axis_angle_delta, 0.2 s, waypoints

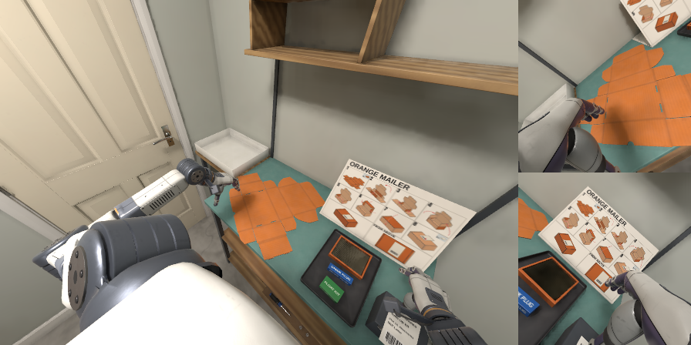R 504 -144 996, 24 6 -97, 95 20 24, 96, tips 15 -12 123, 21 106 124, 4 106 125, -13 107 122, -28 104 102. L 366 490 1025, 0 0 -100, -100 0 0, 96, tips 15 12 123, 21 -106 124, 4 -106 125, -13 -107 122, -28 -104 102. Base. Head 44 42. Camera 110 53 1588, 54 52 -66, 69 -72 0

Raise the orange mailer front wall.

right position: 0.0 0.3 0.1; rotation: -0.99 0.04 0.11 0.3; thumb: 0.0 0.0 0.0; index: 0.0 0.0 0.0; middle: 0.0 0.0 0.0; ring: 0.0 0.0 0.0; little: 0.0 0.0 0.0
left position: 0.0 0.4 -0.3; rotation: -1.00 -0.07 -0.04 0.3
base: 0.0 4.1 0.0
